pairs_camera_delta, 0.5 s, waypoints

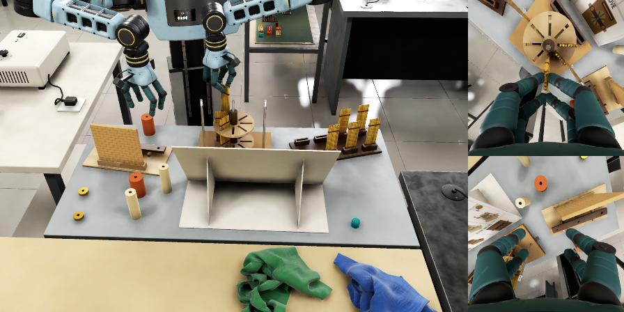R -251 -146 1231, 2 75 66, -84 -34 42, 59, tips 19 -38 131, 19 38 131, -19 38 131, -19 -38 131. L -42 -217 1335, 6 73 68, -74 49 -46, 0, tips 19 8 130, 19 -7 131, -19 -5 130, -19 5 130. Base. Camera 1754, -1 -76 -65

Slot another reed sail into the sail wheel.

R: position x=+0 y=+0 z=+0 grip=+1 thumb thumb_x=+0 thumb_y=-1 thumb_z=+0 index index_x=+0 index_y=+0 index_z=+0 middle middle_x=+0 middle_y=+0 middle_z=+0 ring ring_x=+0 ring_y=+0 ring_z=+0 | L: position x=+1 y=+45 z=+38 rotation rx=+0.0 ry=-0.1 rz=+0.0 grip=+1 thumb thumb_x=+0 thumb_y=-21 thumb_z=-12 index index_x=+0 index_y=+34 index_z=-24 middle middle_x=+0 middle_y=+29 middle_z=-21 ring ring_x=+0 ring_y=-29 ring_z=-21 | base forward=+0 left=+0 turn_left=+0.0
